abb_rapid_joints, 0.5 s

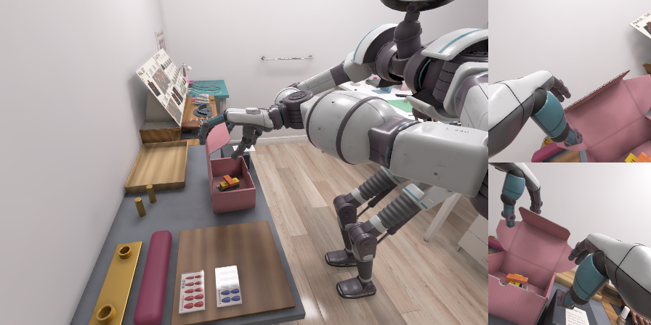R joints 73 44 -68 132 -11 -67 79, 680 -10 959, 60 25 -76, 76 10 64, 88, tips 21 3 153, 30 112 155, 6 112 154. L joints 115 63 -97 131 9 -70 92, 739 211 1040, 58 1 -82, -82 -5 -58, 88, tips 21 -4 153, 30 -112 154, 6 -113 154. Torso joints 427. Base. Camera 696 833 1375, -4 -84 -54, -100 4 0
T_ROB_R: MoveAbsJ [73.2,43.8,-67.6,131.8,-11.5,-66.8,78.8], vmax, fine, tool0;
T_ROB_R: g_MoveTo 88.2;
T_ROB_R: Set_thumb [21.1,3.4,153.1];
T_ROB_R: Set_index [30.1,112.2,154.7];
T_ROB_R: Set_middle [5.9,111.9,154.4];
T_ROB_L: MoveAbsJ [114.5,62.7,-96.6,131.0,9.1,-70.0,91.5], vmax, fine, tool0;
T_ROB_L: g_MoveTo 88.3;
T_ROB_L: Set_thumb [21.0,-3.7,153.3];
T_ROB_L: Set_index [30.0,-112.0,154.5];
T_ROB_L: Set_middle [6.1,-112.9,154.2];
Set_torso [427.0];
Set_base [0.0,0.0,0.0];

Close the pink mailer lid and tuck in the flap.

T_ROB_R: MoveAbsJ [83.5,45.0,-63.7,120.3,6.8,-58.1,75.2], vmax, fine, tool0;
T_ROB_R: g_MoveTo 88.1;
T_ROB_R: Set_thumb [21.2,3.4,153.1];
T_ROB_R: Set_index [30.1,112.5,154.6];
T_ROB_R: Set_middle [5.9,112.2,154.4];
T_ROB_L: MoveAbsJ [110.6,71.5,-97.5,123.0,-2.7,-54.4,97.8], vmax, fine, tool0;
T_ROB_L: Set_thumb [21.1,-4.2,153.6];
T_ROB_L: Set_index [29.5,-111.7,154.6];
T_ROB_L: Set_middle [6.0,-113.0,154.2];
Set_torso [425.7];
Set_base [0.1,-0.2,0.0];
